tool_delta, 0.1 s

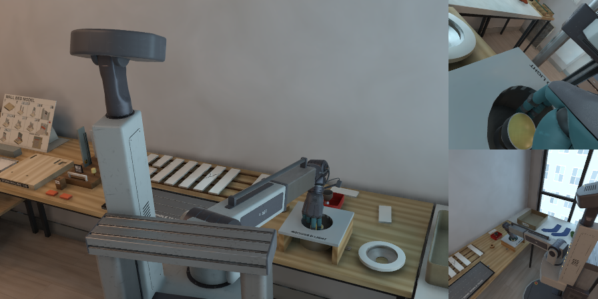R 293 1129 1630, 1 100 6, -28 6 -96, 43, tips 0 18 120, 26 75 124, 6 76 124, -8 29 64, -18 31 56. Base. Camera 1196, -3 43 90, 100 6 0

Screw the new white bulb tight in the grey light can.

R501500500501500500507t504496500i500505499m500504499r500500501l501500503 B500500500
